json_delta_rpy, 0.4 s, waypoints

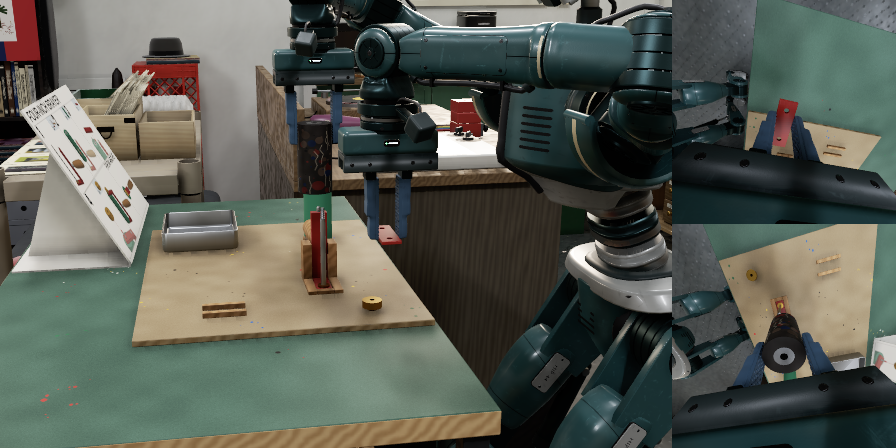R 461 55 239, 0 0 -100, 100 0 0, 50. L 403 290 161, 0 0 -100, 100 0 0, 23. Base. Camera 606 1238 427, -14 -96 -26, -99 15 -1

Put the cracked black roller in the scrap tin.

{"right": {"position": {"x": 75.6, "y": -145.0, "z": -22.1}, "rotation": {"roll": 0.1, "pitch": 0.0, "yaw": -0.1}, "grip": 0.35}, "left": {"position": {"x": 0.1, "y": -0.7, "z": 0.3}, "rotation": {"roll": 0.1, "pitch": 0.0, "yaw": 0.0}, "grip": 0.10}, "base": {"forward": 0.0, "left": -0.2, "turn_left": 0.0}}
